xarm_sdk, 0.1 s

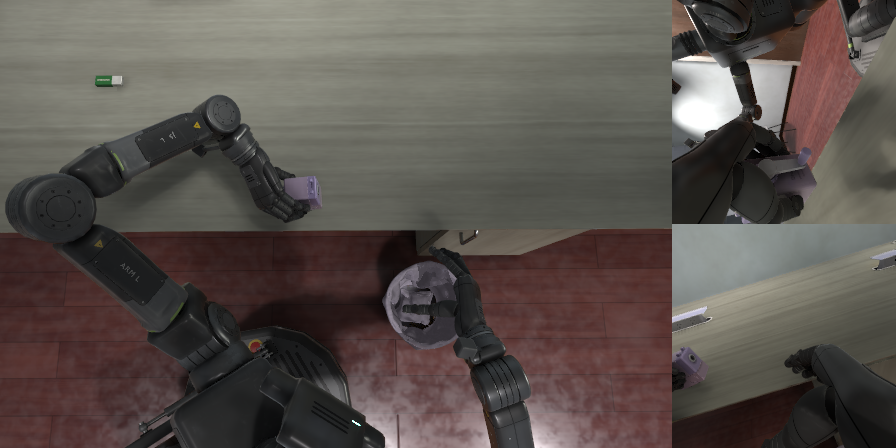R 501 102 890, -38 67 -64, 86 51 1, 96, tips 15 -12 123, 21 106 124, 4 106 125, -13 106 122, -28 102 104. L 392 372 840, 61 -39 -69, 50 86 -5, 40, tips 15 -18 124, 21 -73 126, 4 -74 125, -12 -74 122, -28 -82 110. Camera 327 126 1782, 11 16 -98, 84 -54 0
right.set_servo_cartesian([501.4, 101.5, 889.8, 179.2, -50.3, 121.0])
right.set_gripper_position(850)
right.move_thumb(15.1, -12.1, 123.0)
right.move_index(20.7, 105.8, 124.0)
right.move_middle(3.9, 106.3, 125.4)
right.move_ring(-12.7, 106.4, 121.8)
right.move_little(-27.7, 101.8, 103.6)
left.set_servo_cartesian([391.6, 372.5, 840.3, -176.2, 45.9, 152.6])
left.set_gripper_position(355)
left.move_thumb(14.9, -18.4, 124.0)
left.move_index(21.5, -73.4, 125.5)
left.move_middle(4.0, -73.7, 125.4)
left.move_ring(-12.1, -73.6, 121.7)
left.move_little(-27.6, -81.7, 109.5)

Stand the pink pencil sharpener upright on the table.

right.set_servo_cartesian([501.4, 101.6, 889.6, 179.3, -50.2, 121.0])
right.move_thumb(15.0, -12.4, 123.2)
right.move_index(20.6, 105.9, 123.9)
right.move_middle(4.0, 106.5, 125.4)
right.move_ring(-12.7, 106.5, 121.8)
right.move_little(-28.5, 104.8, 101.7)
left.set_servo_cartesian([376.3, 420.7, 834.2, -176.7, 43.9, 161.4])
left.set_gripper_position(225)
left.move_thumb(16.9, -51.4, 114.0)
left.move_index(21.2, -55.1, 120.5)
left.move_middle(3.4, -64.5, 122.3)
left.move_ring(-11.5, -68.5, 120.6)
